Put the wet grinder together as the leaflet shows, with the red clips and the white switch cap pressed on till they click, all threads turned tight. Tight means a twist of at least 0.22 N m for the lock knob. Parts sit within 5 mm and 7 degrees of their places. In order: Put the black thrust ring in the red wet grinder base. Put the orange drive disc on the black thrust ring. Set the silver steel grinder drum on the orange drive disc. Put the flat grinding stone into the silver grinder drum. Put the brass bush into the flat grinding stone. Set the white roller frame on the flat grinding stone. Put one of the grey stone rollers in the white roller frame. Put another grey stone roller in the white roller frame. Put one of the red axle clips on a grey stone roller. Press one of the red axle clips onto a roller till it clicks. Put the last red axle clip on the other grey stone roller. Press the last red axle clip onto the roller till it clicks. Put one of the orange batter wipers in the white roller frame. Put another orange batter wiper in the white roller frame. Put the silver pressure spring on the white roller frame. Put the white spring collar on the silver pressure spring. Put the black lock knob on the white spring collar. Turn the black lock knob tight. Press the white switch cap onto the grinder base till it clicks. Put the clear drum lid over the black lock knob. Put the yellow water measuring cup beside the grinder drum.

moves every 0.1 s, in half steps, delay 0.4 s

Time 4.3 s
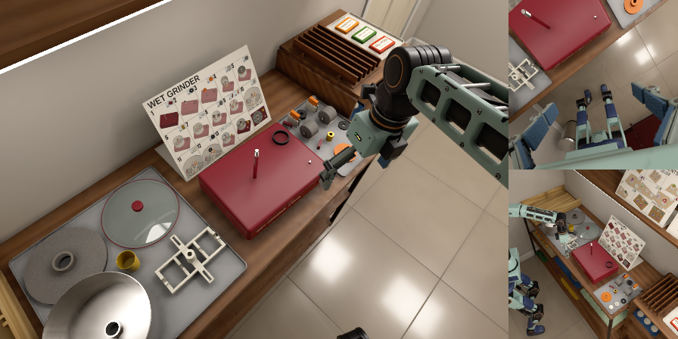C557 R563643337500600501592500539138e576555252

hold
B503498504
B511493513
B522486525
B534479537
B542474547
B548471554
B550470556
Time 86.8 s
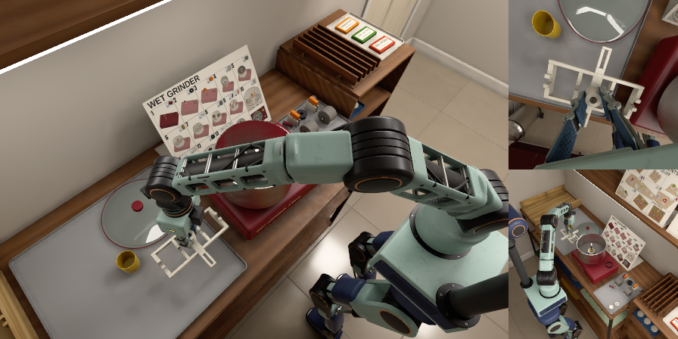C557 R470691321500600500523500597027e550592312

R555424572500504498500
R567454586500504498500
R572478595500504498500
R575492599500504498500
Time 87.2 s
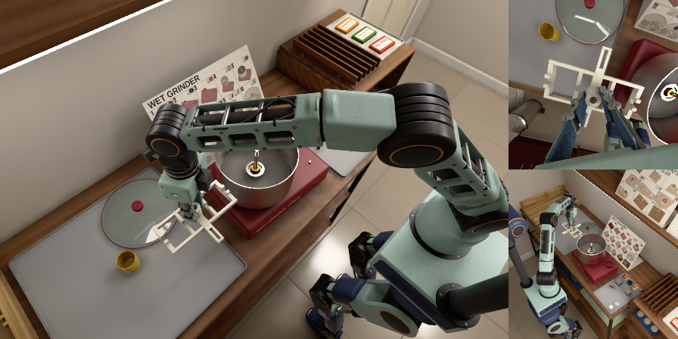C557 R476667329500600500524500597027e559580316

R575496599500504498500
R575498599500504498500
R574500595500504498500
R563506582
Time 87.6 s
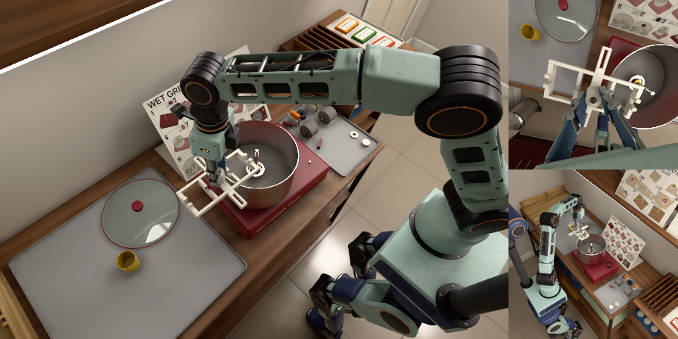C557 R490658348501600499527500596027e570571321

R546512561500502498500
R527522536
R512526516e492506499
R504518503
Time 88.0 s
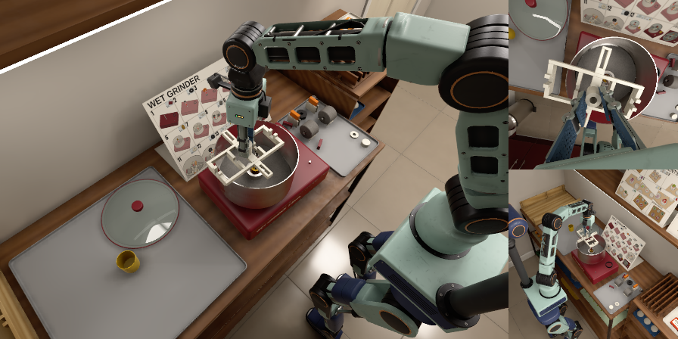C557 R506658369501600499529500596027e579565328

hold
hold
hold
R500506500
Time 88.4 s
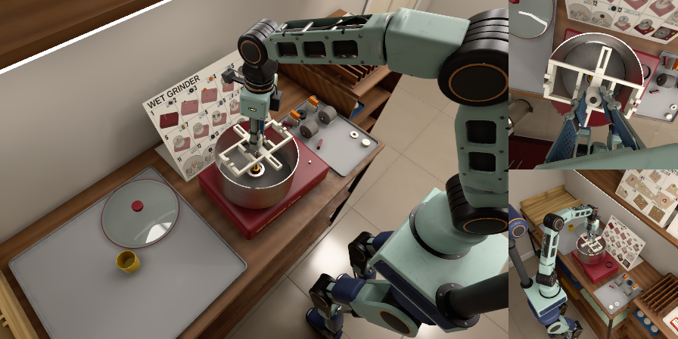C557 R511663376502600499530500595027e580565331

R500512498
R500516498
R500514500
R500512500
R500508500
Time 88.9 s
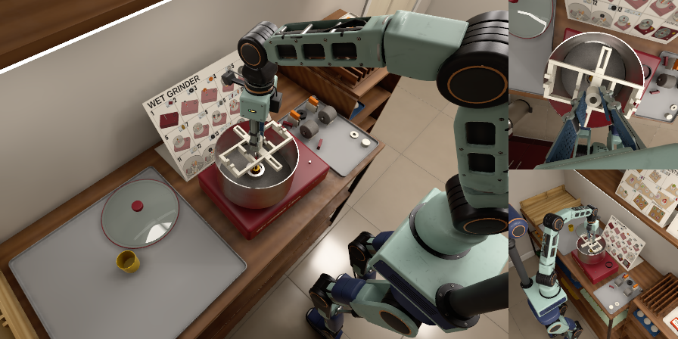C557 R511664376502600500530500595027e580565331

R500506500
hold
hold
hold
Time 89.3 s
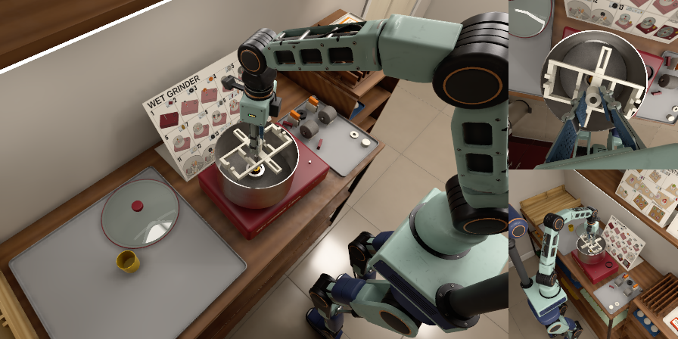C557 R511667375502600499530500595027e579566331

R500504502
hold
R498502500
R500502498
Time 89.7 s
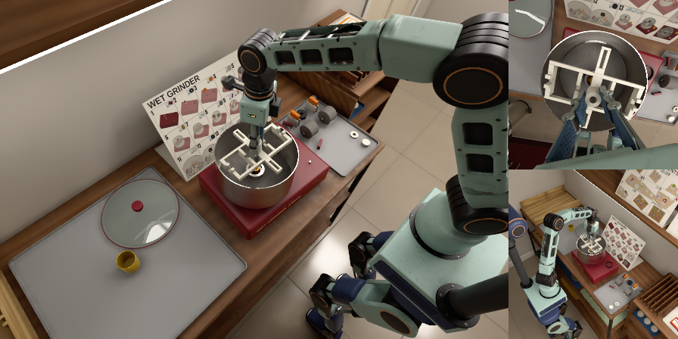C557 R511667375502600500530500595026e579566331

hold
R503502496
R505502497
R504502499
